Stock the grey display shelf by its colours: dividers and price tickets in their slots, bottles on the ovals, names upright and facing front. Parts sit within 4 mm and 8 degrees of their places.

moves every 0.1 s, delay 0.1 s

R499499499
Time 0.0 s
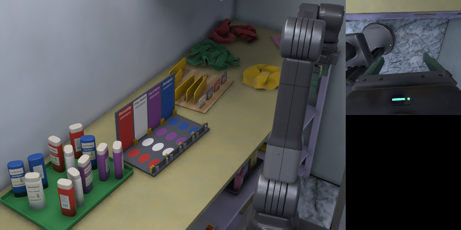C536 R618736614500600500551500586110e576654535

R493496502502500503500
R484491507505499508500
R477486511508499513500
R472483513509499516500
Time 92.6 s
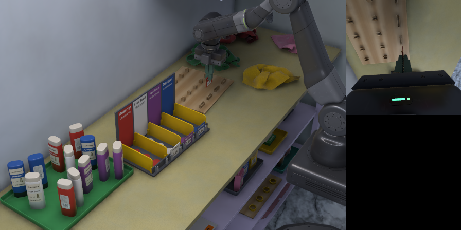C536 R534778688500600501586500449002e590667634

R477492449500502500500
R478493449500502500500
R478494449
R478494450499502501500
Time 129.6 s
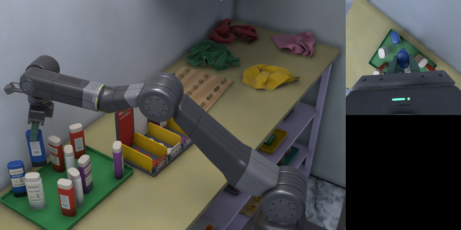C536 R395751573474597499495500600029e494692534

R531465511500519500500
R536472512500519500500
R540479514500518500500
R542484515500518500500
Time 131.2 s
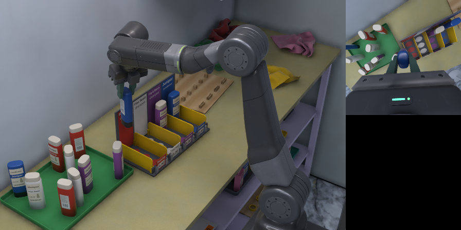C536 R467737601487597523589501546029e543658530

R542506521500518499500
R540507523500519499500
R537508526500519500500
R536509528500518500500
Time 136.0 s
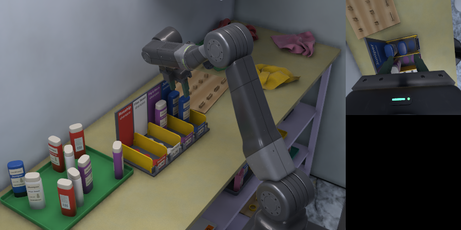C536 R503762643519597517566500425058e534671557

R466488460500517500500
R466492459500517500500
R466495458500518500500
R466497458499518500500
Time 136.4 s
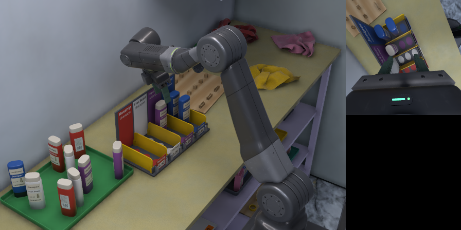C536 R488757625524596512544500410058e528670550

R466500458499517500500
R466503458500517500500
R466504458500518501500
R467505458500518501500
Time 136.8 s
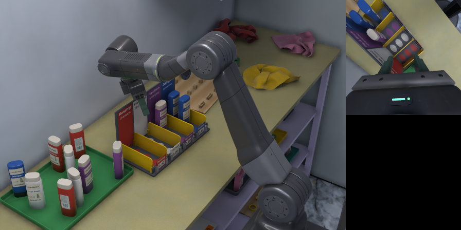C536 R472758606526596505519500402058e521672544

R467507459500517500500
R470512462500514500500
R474516467500510501500
R483518479499505501500
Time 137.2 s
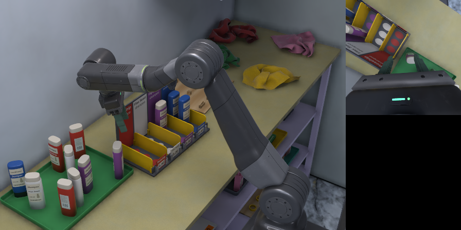C536 R458763589526596499495501400058e513675539

R492515490499502500500
R499509497
R501502499
hold
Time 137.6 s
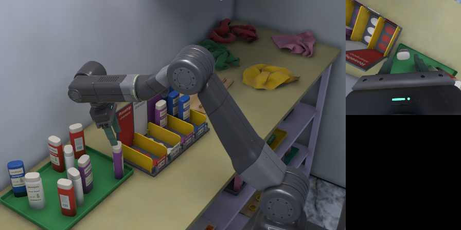C536 R455768585526596498492500400058e511677539

hold
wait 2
R502499501
hold
hold
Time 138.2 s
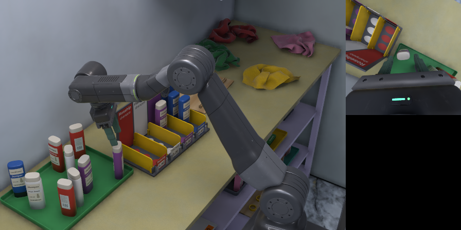C536 R455768585526596498492500400058e511677539

hold
R501508500
R501517500501499501500
R501521500
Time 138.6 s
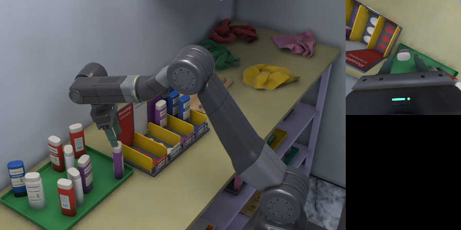C536 R455772585526597498493500400058e510678539

R501518499500500500500
R501512499
R501506500
hold
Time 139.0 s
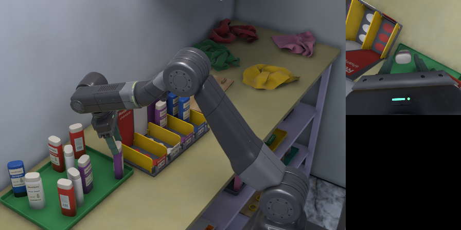C536 R455778585526597498493500400058e508680540

hold
R501499500500500500481
hold
hold
hold
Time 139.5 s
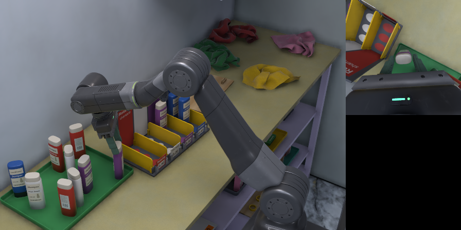C536 R455778585526597498493500400043e508680540

hold
hold
R501499499500500500496
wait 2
R501499500
hold
R501498500
R501490500
R501480500500498501500
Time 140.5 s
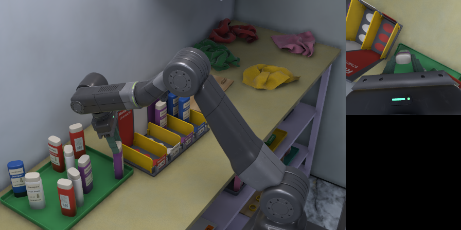C536 R455777585526596498493500400042e509679540

R502475502500491501500
R505475504500485500500
R507477506500482500500
R509478507500481500500
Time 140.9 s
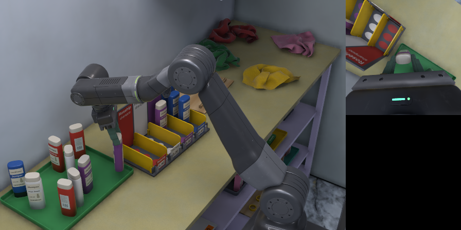C536 R456767587525597502509500400042e513675538

R512480509500481500500
R513482511500481500500
R514484512500482500500
R515485513500482500500
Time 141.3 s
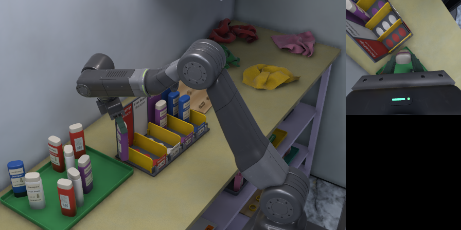C536 R461759591524597509537500407042e520671536

R516485512500482500500
R517486513501482500500
R517487513501481500500
R516488513500481500500
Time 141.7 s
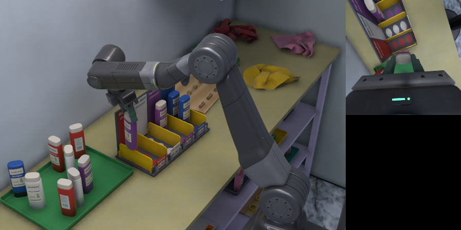C536 R467754596521597515559500419042e525667536

R516489513500482499500
R517490514500482500500
R518492514500481500500
R518492514500481500500
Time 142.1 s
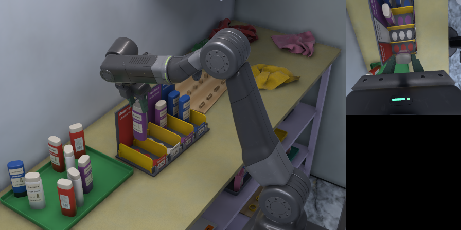C536 R475749603515597521582500442042e534663535

R517493514500482500500
R518494514500482500500
R518496514500482500500
R518496514500482500500
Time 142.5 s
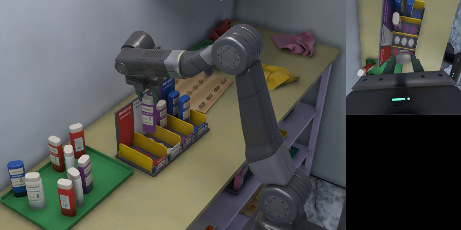C536 R482747610508597524595500467042e541660535

R517498515500481500500
R516500516501481500500
R515503516501482500500
R514504517500482500500
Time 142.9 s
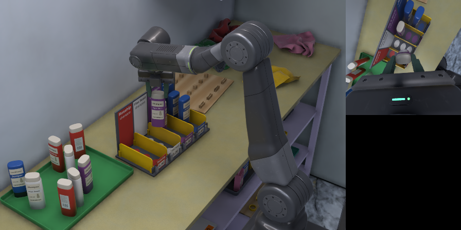C536 R489747617501597526600500496042e545659536

R512505517500481500500
R511507517500481499500
R509509517500482499500
R508510517500482500500
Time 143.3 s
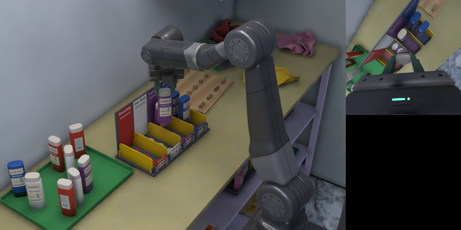C536 R494750624495597525598500521042e547659539

R507511517500481501500
R507512516500481500500
R506515514501482500500
R506516511501482500500
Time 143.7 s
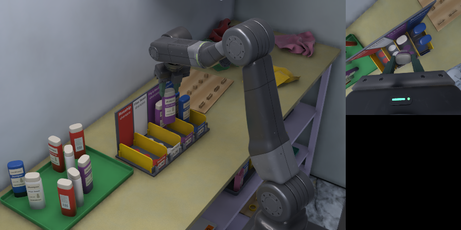C536 R497757633487597522586500550042e546662547

R505518508500481500500
R503519505500481500500
R501519502500484500500
R500515499500487500500
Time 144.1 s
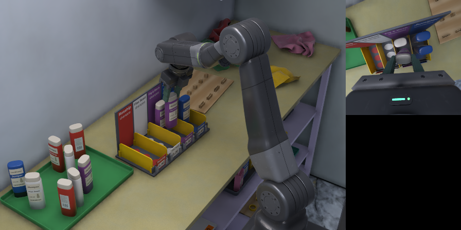C536 R498766636481597517569500572042e544665553

R500508498500492500500
hold
hold
R501498499
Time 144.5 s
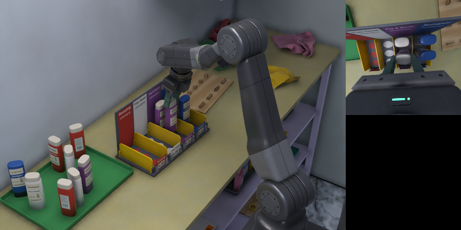C536 R498769636480597515562500579042e544666554

hold
hold
R500499498
hold
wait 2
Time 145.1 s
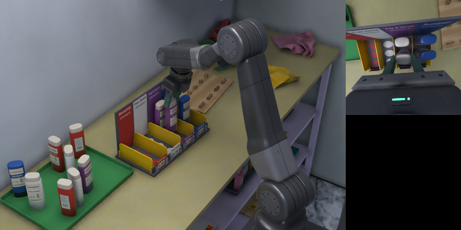C536 R498769636480597515562500579042e544666554

R500505499
R500511498
R500514498
R501512499
R501509499
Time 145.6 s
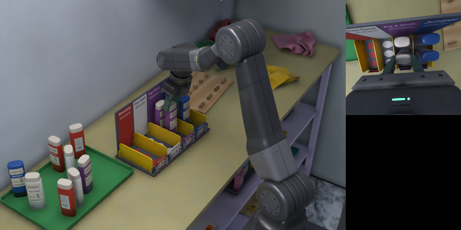C536 R498774636480597515562500579042e542667556

R500505499500500500512
hold
hold
hold
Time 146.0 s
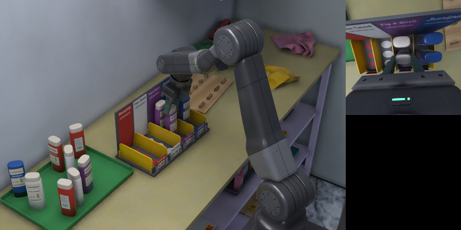C536 R498776636480597515562500579054e542668557

hold
hold
hold
R501489499
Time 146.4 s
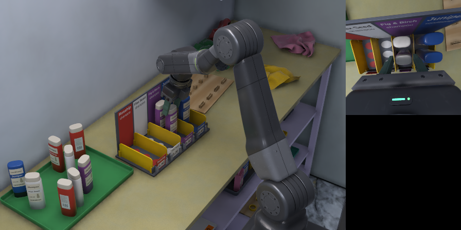C536 R498776636480597515562500579054e542668557

R499478497500499500504
R492470489501493500500
R483468480500487500500
R474473471500483500500
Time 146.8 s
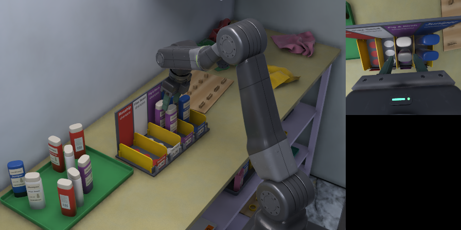C536 R496767633479597514556500583056e544664551

R468482464500482500500
R465488461500482500500
R464491460500482501500
R464493459500482501500
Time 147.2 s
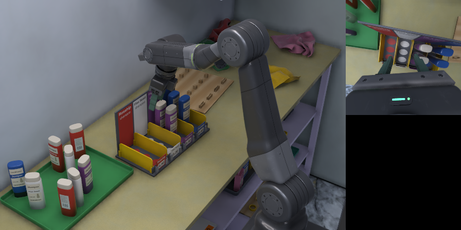C536 R481759618476597508531500595058e542662543

R465494459500482500500
R465496459500482500500
R465498459499482500500
R465499459499482500500
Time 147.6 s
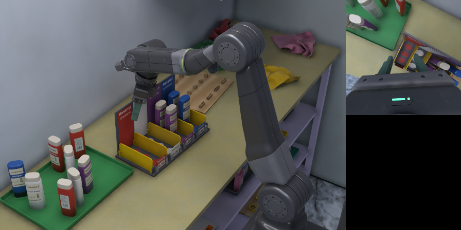C536 R467757602475597502508500600058e539662538

R466501459500483501500
R466501459500483501500
R466501460500482500500
R465501460500482500500
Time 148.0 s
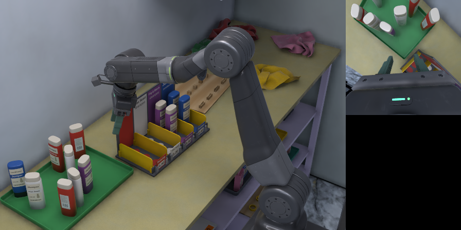C536 R450758582475597494477500597058e530664533

R465502460499482501500
R466503460499482501500
R467506461500482500500
R469511464500483500500
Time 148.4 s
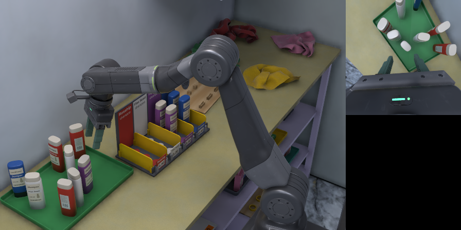C536 R436759567477597488454500589058e523667530

R474516469500485501500
R483517480500489501500
R493515490499493501500
R499508497
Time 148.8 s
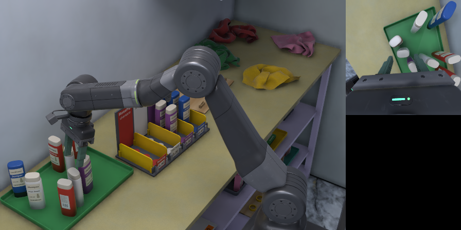C536 R424767553481597484435500576058e513673527

R501502500500499500500
hold
hold
hold
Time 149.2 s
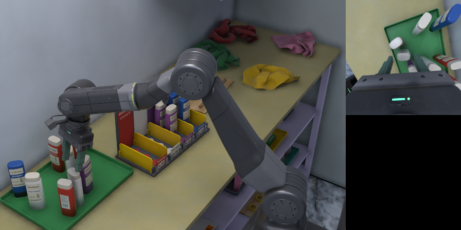C536 R423768553481597483433500574058e512674527

hold
R502499501
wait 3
R502507500500501500500
R502516500500502500500
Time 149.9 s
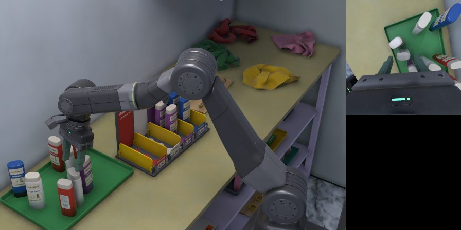C536 R424769553481597483434500575058e512674527

R501520500
R501519500
R501512500
R502505500
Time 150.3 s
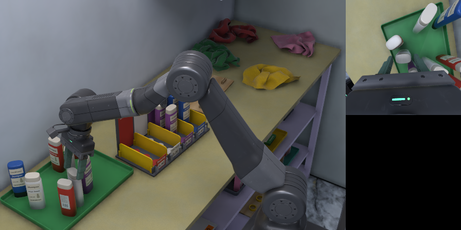C536 R424777553481597483435500576058e509676528

hold
hold
R501499500500500501480
hold
hold
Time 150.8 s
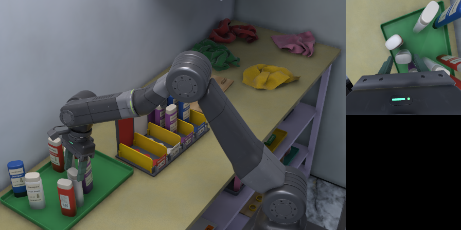C536 R424778553480597483435500576058e509676528

hold
hold
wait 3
R501489500500501500500
R503478500500502500500
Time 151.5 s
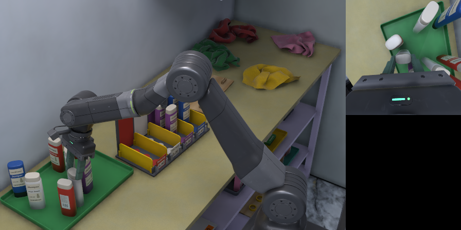C536 R424778553480597483435500576042e510675528

R511468497500508500500
R521464495500513500500
R532469496500515500500
R538478501500516500500
